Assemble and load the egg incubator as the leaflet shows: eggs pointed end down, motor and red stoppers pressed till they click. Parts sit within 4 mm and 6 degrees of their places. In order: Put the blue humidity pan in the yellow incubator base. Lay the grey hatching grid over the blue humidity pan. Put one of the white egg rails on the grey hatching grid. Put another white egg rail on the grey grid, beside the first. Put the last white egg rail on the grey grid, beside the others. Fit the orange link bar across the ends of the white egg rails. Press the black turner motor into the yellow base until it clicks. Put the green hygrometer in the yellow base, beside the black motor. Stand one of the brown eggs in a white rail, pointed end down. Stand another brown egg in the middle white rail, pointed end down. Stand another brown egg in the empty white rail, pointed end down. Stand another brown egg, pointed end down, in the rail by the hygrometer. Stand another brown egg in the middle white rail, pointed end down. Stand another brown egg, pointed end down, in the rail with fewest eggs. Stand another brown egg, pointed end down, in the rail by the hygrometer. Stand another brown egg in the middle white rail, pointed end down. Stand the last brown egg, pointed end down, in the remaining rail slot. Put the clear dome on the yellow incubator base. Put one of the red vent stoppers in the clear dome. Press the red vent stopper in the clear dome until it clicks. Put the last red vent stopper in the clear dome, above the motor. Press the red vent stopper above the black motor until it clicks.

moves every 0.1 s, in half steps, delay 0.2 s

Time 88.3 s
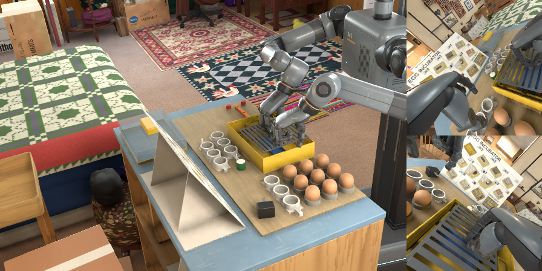C530 R545703602500600500409500459003t517536624i524555625m506555625r486543557e557665702 L550686553500600500599500490034t517488624i527420625m506457574r487460566e659658528

hold
R500500497501502498500
R499500494501502493500
R501502493
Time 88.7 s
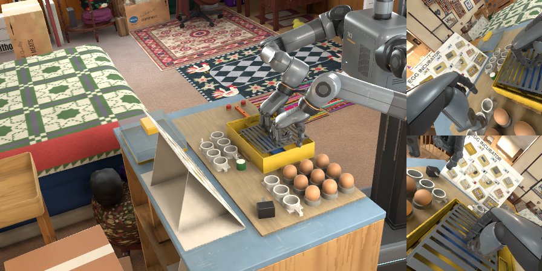C530 R545703602500600500409500459003t517536624i524555625m506555625r486543557e557665701 L550686553500600500599500490034t517488624i527420625m506457574r487460566e659658528

R501506496
R498510499501500498500
R500510500
R498508499499500502500
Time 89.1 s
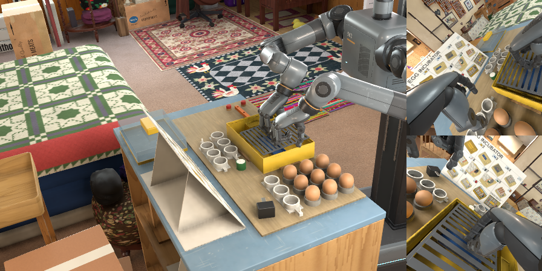C530 R545704601504600501409504459003t517536624i524555625m506555625r486543557e557665700 L550686553500600500599500490034t517488624i527420625m506457574r487460566e659658528

R494504498
R494504498498500503500
R500506500495500506500
R502506504491500505500
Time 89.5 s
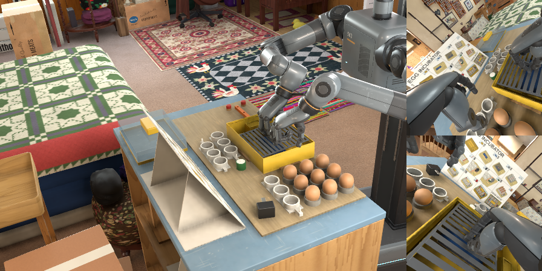C530 R544706601503600500409503459003t517536624i524555625m506555625r486543557e557666700 L550686553500600500599500490034t517488624i527420625m506457574r487460566e659658528

R501504506490500500500
R499504507
R498502509
R499504504502500501500
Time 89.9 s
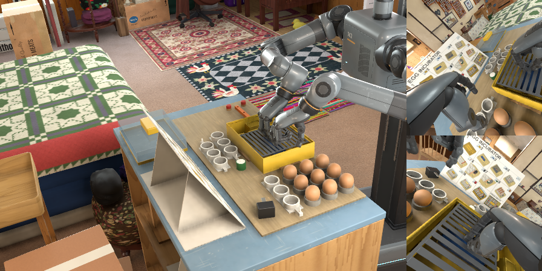C530 R544707601501600494409499459003t517536624i524555625m506555625r486543557e558668704 L550686553500600500599500490034t517488624i527420625m506457574r487460566e659658528

R500506500508500503500
R501510498509500505500
R501510498
R501508498
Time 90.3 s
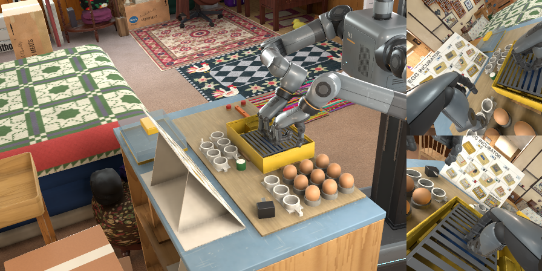C530 R544708602500600497409499459003t517536624i524555625m506555625r486543557e557667703 L550686553500600500599500490034t517488624i527420625m506457574r487460566e659658528

R500508500t503517494i499491497
R500510500
R500512500e504512501
R500512500
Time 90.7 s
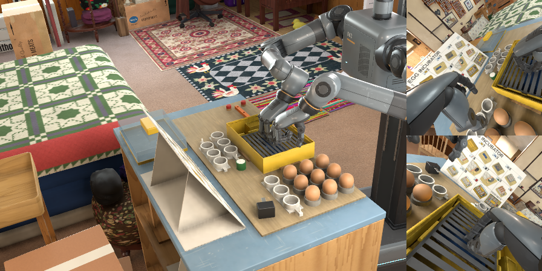C530 R544710602499600499409498459003t517536624i524555625m506555625r486543557e558667702 L550686553500600500599500490034t517488624i527420625m506457574r487460566e659658528

R500510500
R500510500
R502508501
hold
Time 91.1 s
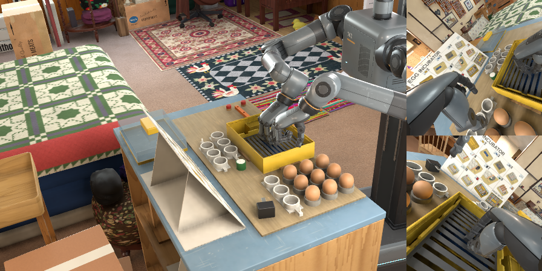C530 R544713601499600499409498459003t517536624i524555625m506555625r486543557e558669702 L550686553500600500599500490034t517488624i527420625m506457574r487460566e659658528

hold
R500500500t503516495
R500502500t501508498i500495499m500497499
Rt500499500i500501500m500501500 L499500502t500503500i500497500
L486506512500502500500t500504500i500495500
R500504500t500499500i500502500m500502500 L466514524501504498500t500504500
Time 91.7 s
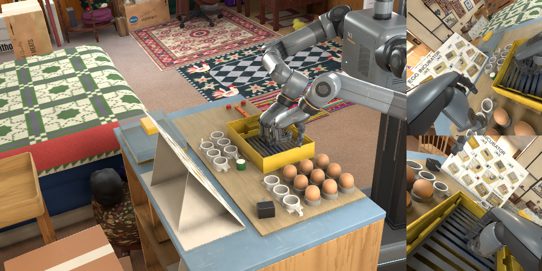C530 R544714602499600498409498459004t517535624i524555626m506556625r486543557e558669703 L550686553500600500599500490034t517488624i527419625m506457574r487460566e659658528

Rt500498500i500502500m500502500 L438522543501506498500i500498500
R500500500t500497500i500503500m500503500 L416530558500510500500
R500486500t500494500i501509500m500505500r500499504 L404534567499512502500
R499466502500502500500t500494500i501506499r500499505 L400536571499512502500
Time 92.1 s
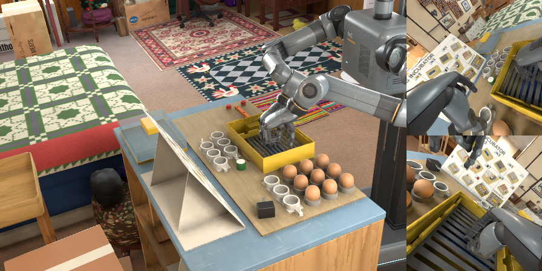C530 R544714602499600499409498459008t517533624i524558625m506558625r486543557e558669703 L538691562502600501599499485040t516492624i527415625m506457574r487460566e645662529

R494444513500506500500t500498500i500503499r500500506 L402536573500510503500
R489434530500514500500t500502500r500499505e492476514 L400538574500512503500
R480444558501528498500i500499500r500499505 L399538573500512503500
R470464586501544498500e488462547 L400536571500512503500
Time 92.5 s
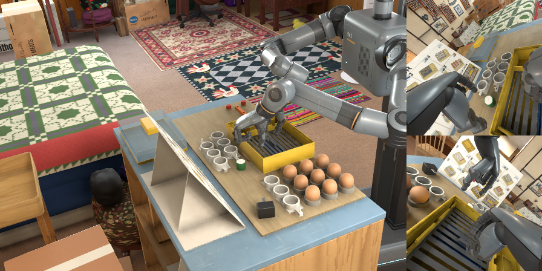C530 R543703604499600498407498464017t517529624i525563625m506562625r487542563e557665704 L517699577502600500597499476040t516492624i527415625m506457574r487460566e621670538

R467472599501550498500e484432559 L404536569500512503500
R465472602501552498500e488424560 L413534564500510503500
R465472602501552498500e497430556 L436526549500506503500
R465474602501552498500e503438554 L459516529500504503500
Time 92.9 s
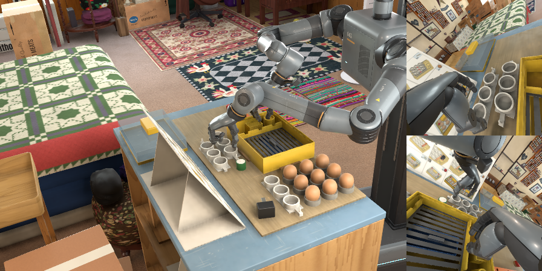C530 R536696624499600499400499498015t517531624i525563625m506562625r487541566e555653715 L496707592502600500594498467040t516492624i527415625m506457574r487460566e602672553

R466474601503552500500e506438553 L480508512
R466474598504550498500e513432548 Le496498505
R467476594502548497500e515430542
R470478586501544498500e519440541
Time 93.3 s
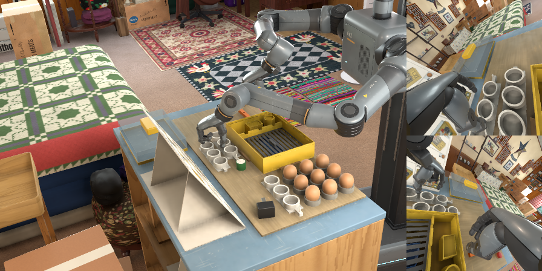C530 R529691646500600500406500535015t517531624i525563625m506562625r487541566e556640727 L491709597501600500594499465040t516492624i527415625m506457574r487460566e597671558

R477482564501534498500e516454528 L500498500
R485490542501522498500
R492494519
hold
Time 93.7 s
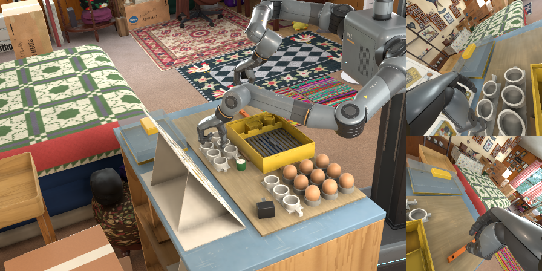C530 R524687661500600499418501558015t517531624i525563625m506562625r487541566e560630734 L491709597500600500594500465040t516492624i527415625m506457574r487460566e597671558

hold
hold
L500512500
L500526500
L500536500
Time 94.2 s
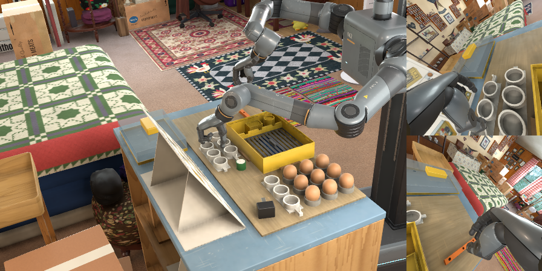C530 R524687661501600500419501559015t517531624i525563625m506562625r487541566e560630734 L491710596500600500594500466040t516492624i527415625m506457574r487460566e597672558

L500538500500502500500t501498500i500503500
L501534498t500495500i499505500
L501528498
L500514500i500505500
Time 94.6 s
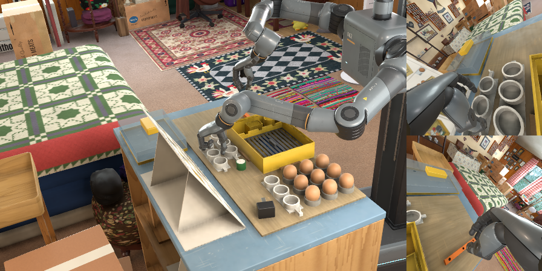C530 R524687661501600500419501558015t517531624i525563625m506562625r487541566e560630734 L491717596501600500594499465037t517491624i527417625m506457574r487460566e598675559

Lt500498500i499505500
Lt500498500i499505500
Lt500497500i499505500
Lt500496500i500501500
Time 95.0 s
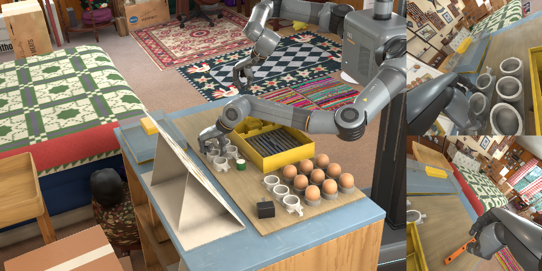C530 R524687661501600500419501558015t517531624i525563625m506562625r487541566e560630734 L491719596501600500594499465030t517487624i526424625m506457574r487460566e598675560

Lt501497500i500503500
Lt501493499i500508498m500500498r500500498
Lt501488498i499514497m500500497r500500497
hold
Rt500495501i501506502m500497497 Lt501486499i499513498m500500497r500500497
Rt500482502i502520503m500486485 Lm500500497r500500497
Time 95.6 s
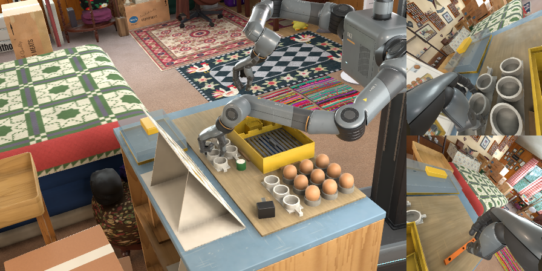C530 R524687661501600500419501558015t517531624i525563625m506562625r487541566e560630734 L491719596501600500594499465028t516486623i526426625m506457572r487460564e598675560

Rt500467501i503531502m500482468 Lm500500497
Rt501465498i504535497m500487460 Lm500500497r500500497
Rt500471496i502524496m500494469
Lt503487498m500500497r500499497
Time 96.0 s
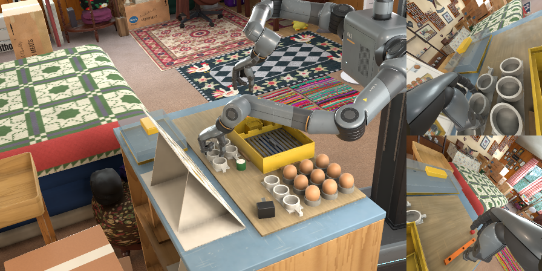C530 R524687661501600500419501558049t517503626i528593627m506544594r487541566e560630734 L491719596501600500594499465028t515485624i526425625m506456568r487460561e598675560

Rm500499494
Ri500503499m500500495 Lm500500497r500499498
hold
L500488500
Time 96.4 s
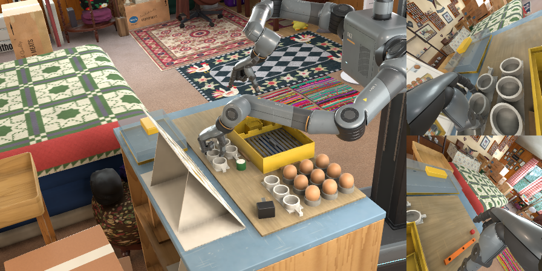C530 R524687661501600500419501558070t517487622i529605624m506543577r487541566e560630734 L491719596501600500594499465028t516485623i526425625m506456565r487459558e598675560

L502468501i499514497m500499499r500499499
L504436501
L507408501
L536416500
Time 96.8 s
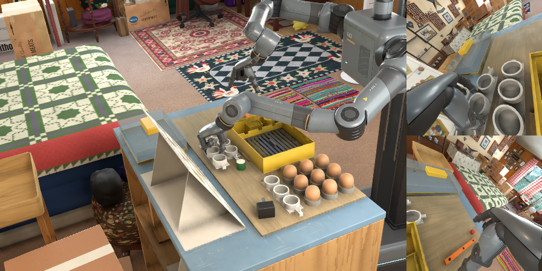C530 R523687661501600500419501558071t516487622i529606624m506543575r487541566e560630734 L491712596500600500594500465028t516485623i526426625m506456564r487458557e598673558

L578448501
L610480500
L624492498
L622502500
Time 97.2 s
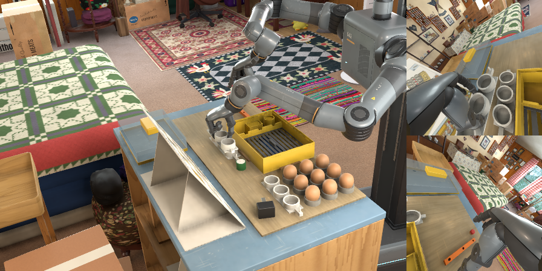C530 R523687662501600500419501558071t516487622i529606624m506543575r487541566e560630734 L505700596500600500594500465028t516485623i526426625m506455564r486458556e607672549

L616504502e587502452
L586510501
L547520502
L517522501
